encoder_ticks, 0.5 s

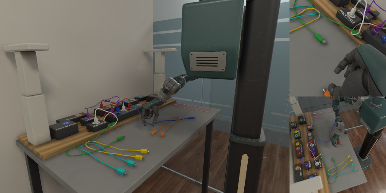R joints 28 65 -79 135 7 -49 79, 324 -85 60, -7 25 -97, 97 26 0, 12, tips 15 28 124, 15 66 125, 6 44 74, -10 40 66, -22 39 60. Torso joints 754. Base. Camera -62 658 402, 47 -85 -23, -88 -48 -1
2365,2783,1151,3581,2124,1486,2945,12,15,28,124,15,66,125,6,44,74,-10,40,66,-22,39,60,754,0,0,2048

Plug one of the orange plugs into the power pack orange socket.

2371,2779,1152,3574,2133,1489,2941,12,15,28,124,14,66,125,6,44,73,-10,41,65,-22,39,60,754,-57,14,1942
